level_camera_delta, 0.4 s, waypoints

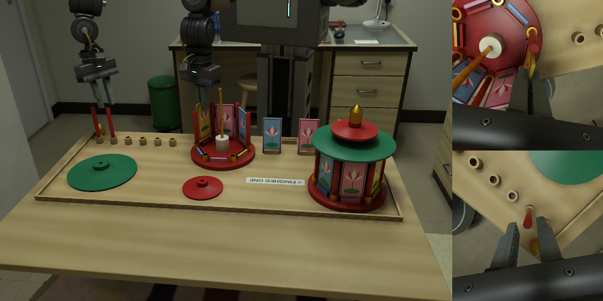R -370 452 1111, 14 98 -14, -70 0 -72, 24. L -82 453 1063, 0 100 0, -79 0 61, 3. Base. Camera 595, -2 49 87, 100 4 0

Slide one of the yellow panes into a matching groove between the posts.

R500508501 L500505500500500500497
